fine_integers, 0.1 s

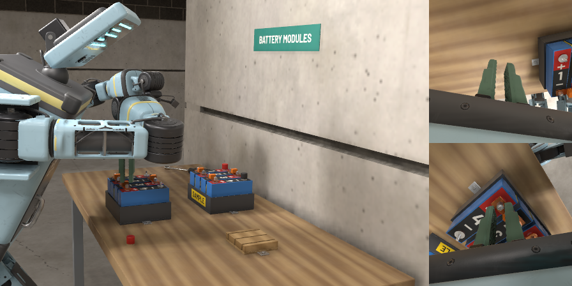R 299 74 134, 0 1 -100, -98 17 0, 14. L 369 385 197, -1 0 -100, -15 -99 0, 13. Base. Camera 366 -1360 495, 13 98 -17, 99 -13 3
29918,7383,13432,-20152,24036,81,1409,36905,38507,19725,31322,-2318,-110,1337,0,0,0

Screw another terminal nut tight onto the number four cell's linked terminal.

29920,7384,12215,-21218,23116,86,1409,36937,38494,19709,31321,-2318,-111,1337,-1,1,1
